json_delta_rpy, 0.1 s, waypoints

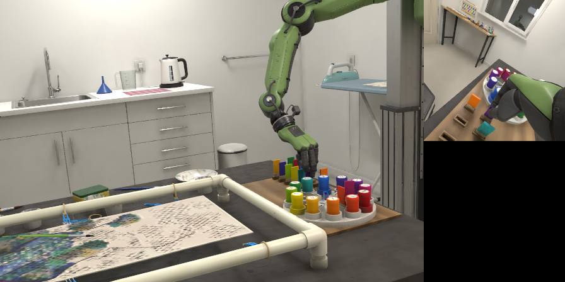R 152 -535 70, 3 12 -99, 95 29 7, 0, tips 15 38 125, 16 55 126, 7 43 74, -10 40 66. Base. Camera 1370 -1036 450, -96 18 -21, 20 98 -7

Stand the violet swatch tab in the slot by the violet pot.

{"arm": {"position": {"x": -0.1, "y": -1.0, "z": -0.1}, "rotation": {"roll": 0.1, "pitch": 0.1, "yaw": 0.1}, "thumb": {"thumb_x": 0.0, "thumb_y": 5.0, "thumb_z": -2.5}, "index": {"index_x": 1.0, "index_y": -5.5, "index_z": -2.5}, "middle": {"middle_x": 0.0, "middle_y": 0.0, "middle_z": -2.0}, "ring": {"ring_x": 0.0, "ring_y": 0.0, "ring_z": -2.0}}, "base": {"forward": -0.2, "left": 0.0, "turn_left": 0.0}}
